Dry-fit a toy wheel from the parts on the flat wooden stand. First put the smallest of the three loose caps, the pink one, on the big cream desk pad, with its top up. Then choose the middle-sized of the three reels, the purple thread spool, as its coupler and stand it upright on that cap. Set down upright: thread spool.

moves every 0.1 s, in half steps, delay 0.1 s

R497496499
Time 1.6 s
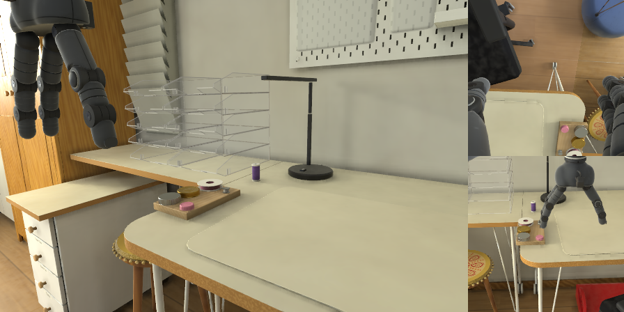C512 R448507341500600500420500561152t500408677i515590678m485590678e433384241

R497502499
R496514502e499516498
R496528502e499534498
R496542502e499546498
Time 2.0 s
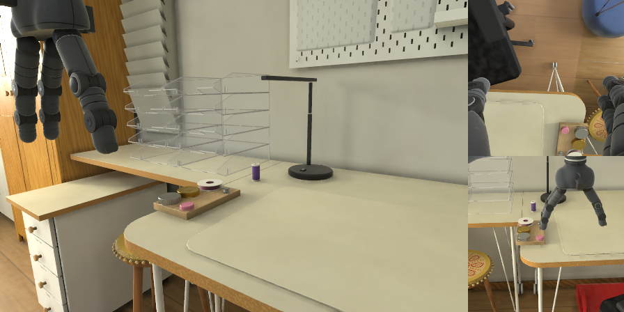C512 R448509341500600500420500561152t500408677i515590678m485590678e433385241

R497550499e501550497
R497548499e501546497
R498538501e499540498
R496534502e497538499
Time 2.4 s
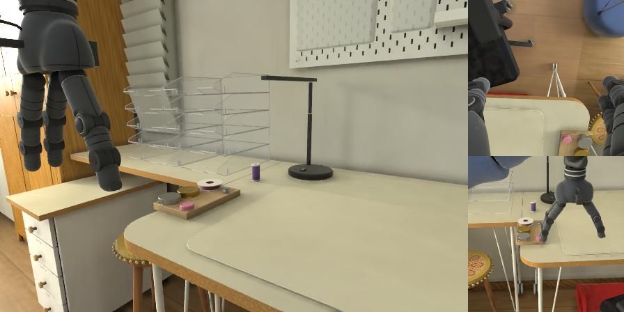C512 R448520341500600500421500561152t500408677i515590678m485590678e433395241

R496538502e496542497
R497542499e498546496
R497538499e498542496
R498538501e499540498
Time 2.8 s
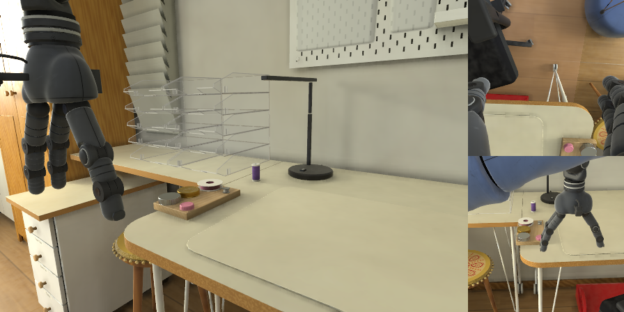C512 R448528341500600500421500561152t500408677i515590678m485590678e433404241

R498530501e496536497
R498518501e494528496
hold
R496498500
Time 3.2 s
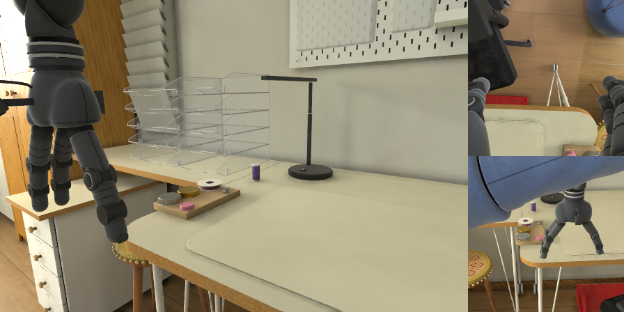C512 R448534341500600500420500561152t500408677i515590678m485590678e433411241

hold
hold
hold
hold
hold
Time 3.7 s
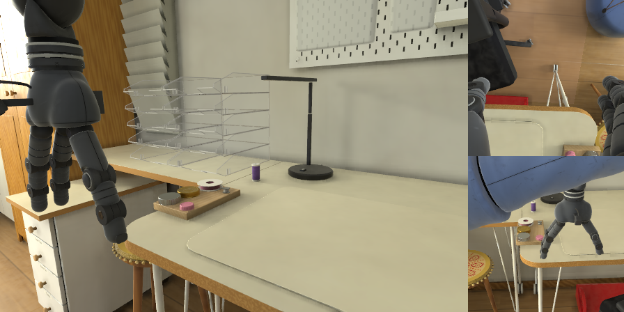C512 R448534341500600500421500561152t500408677i515590678m485590678e433411241

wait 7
R503500516500494500500t500507500i500493500m500493500e509490518
R510504533500488500500t500512500i500488500m500488500e520482537
R511506546500484500500t500511500i500489500m500489500e532498542
R512506547500482500500t500509499i500490499m500490499
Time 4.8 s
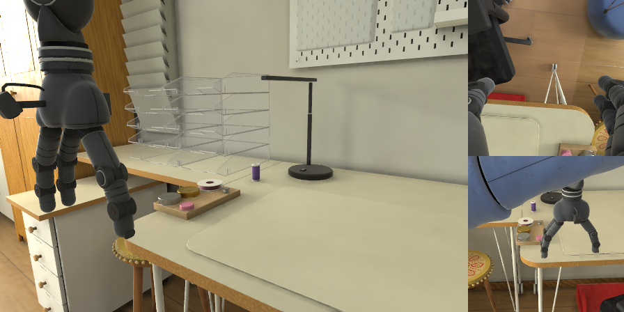C512 R449535345500600500417500556141t500417677i515581679m485581679e435409245

R513506549502480499500t500507499i500490499m500490499
R515506548502478499500t500506500i500489500m500489500
R514504547502476499500t500506500i500488500m500488500
R513504545502476499500t500507500i500488500m500488500e519478553
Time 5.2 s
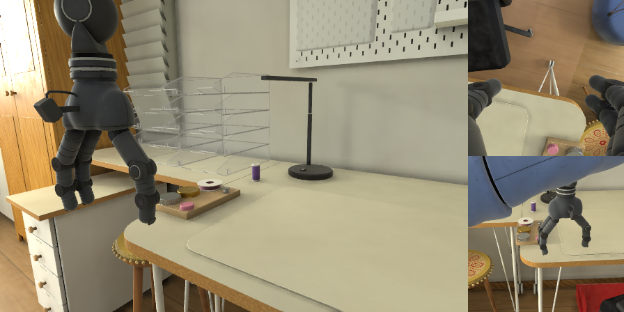C512 R453537356500600500410500543120t500426677i515569678m485569678e443413254

R514504551502472499500t500508500i500488500m500488500e513442572
R517504556501468497500t500508500i500488500m500488500e516446577
R518506560502466499500t500508500i500488500m500488500e520470573
R519508562503464501500t500509500i500488496m500488496e521484565
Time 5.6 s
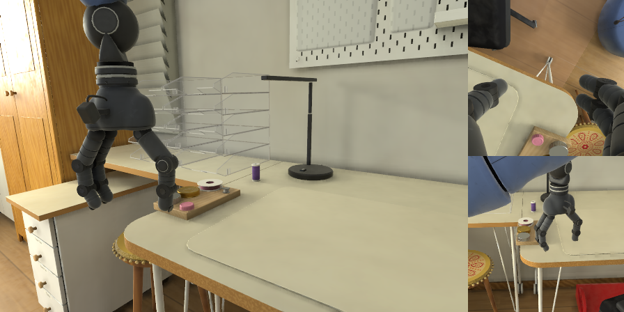C512 R456539367500600499403501523097t500435677i515554678m485554678e447402270

R522506563502462499500t500509500i500488491m500488491e519486571
R520506564502462499500t500510500i500487485m500487485e520494564
R518506565502462499500t500510500i500489486m500489486e522504563
R520506564502462499500t500511496i500496493m500496493
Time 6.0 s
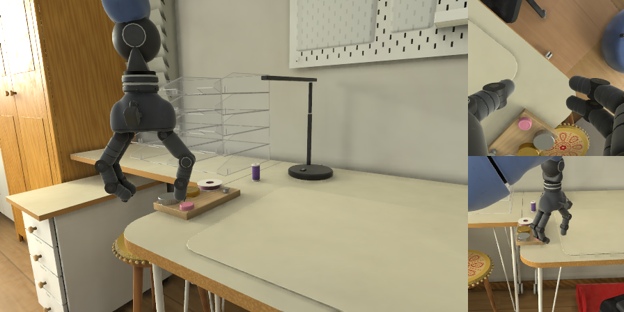C512 R461541380500600499400500495069t500446677i515537667m485537667e451398287

R522508567502462499500t500512489i500498496m500498496
R522508572502460499500t500512485
R524512575502462499500t500511490
R525518579502464499500t500509500i500494498m500494498
